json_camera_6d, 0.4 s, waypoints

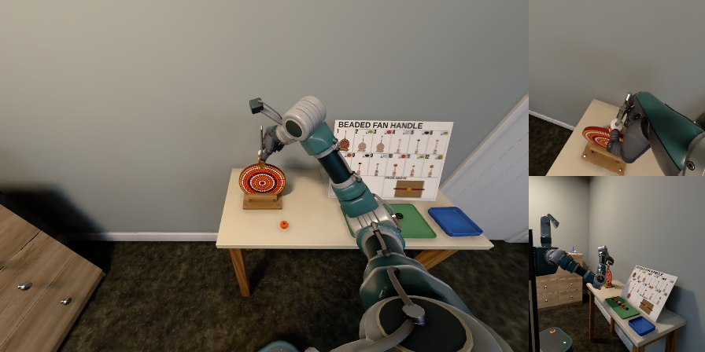R -9 -67 574, -43 66 62, 4 -67 74, 9, tips 17 29 106, 18 63 107, 7 43 71, -10 40 63, -21 40 57. Base. Head -25 42. Camera 556, 0 -74 -67
{"arm": {"position": [-0.009, -0.067, 0.574], "rotation": [-0.903, -0.339, -0.263, 0.036, -0.670, 0.742], "gripper": 0.009, "thumb": [0.017, 0.029, 0.106], "index": [0.018, 0.063, 0.107], "middle": [0.007, 0.043, 0.071], "ring": [-0.010, 0.040, 0.063], "little": [-0.021, 0.040, 0.057]}, "base": [0.000, 0.000, 0.000], "head": [-0.437, 0.732]}

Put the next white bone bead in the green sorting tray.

{"arm": {"position": [-0.010, -0.104, 0.543], "rotation": [-0.903, -0.339, -0.263, 0.036, -0.671, 0.741], "gripper": 0.000, "thumb": [0.017, 0.033, 0.104], "index": [0.018, 0.058, 0.105], "middle": [0.007, 0.043, 0.066], "ring": [-0.010, 0.040, 0.059], "little": [-0.021, 0.040, 0.054]}, "base": [0.000, 0.000, 0.000], "head": [-0.435, 0.733]}
